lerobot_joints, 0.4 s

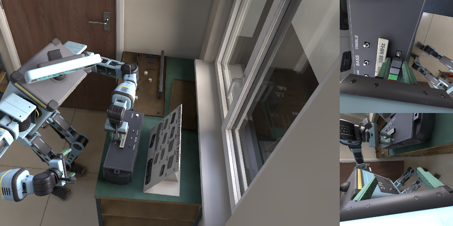R joints 107 89 -66 110 149 -80 -3, 394 -327 232, -5 85 -52, 37 -47 -80, 108. L joints 129 6 -90 87 -82 92 7, 479 -45 132, -1 0 -100, -97 -26 1, 33. Torso joints 337. Base. Camera 939 -900 1461, -15 65 -75, 92 36 13
{"right_j1.pos": 107.2, "right_j2.pos": 89.3, "right_j3.pos": -66.0, "right_j4.pos": 109.9, "right_j5.pos": 148.7, "right_j6.pos": -79.9, "right_j7.pos": -3.1, "right_grip.pos": 98, "left_j1.pos": 128.9, "left_j2.pos": 5.5, "left_j3.pos": -89.7, "left_j4.pos": 87.2, "left_j5.pos": -82.4, "left_j6.pos": 91.6, "left_j7.pos": 6.6, "left_grip.pos": 30, "t1.pos": 336.6, "forward.pos": 0.0, "left.pos": 0.0, "turn_left.pos": 0.0}

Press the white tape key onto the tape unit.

{"right_j1.pos": 107.2, "right_j2.pos": 89.3, "right_j3.pos": -66.0, "right_j4.pos": 110.0, "right_j5.pos": 148.7, "right_j6.pos": -79.9, "right_j7.pos": -3.1, "right_grip.pos": 98, "left_j1.pos": 130.0, "left_j2.pos": 5.7, "left_j3.pos": -88.8, "left_j4.pos": 87.1, "left_j5.pos": -81.3, "left_j6.pos": 92.7, "left_j7.pos": 7.1, "left_grip.pos": 29, "t1.pos": 336.6, "forward.pos": 0.1, "left.pos": 0.1, "turn_left.pos": 0.0}
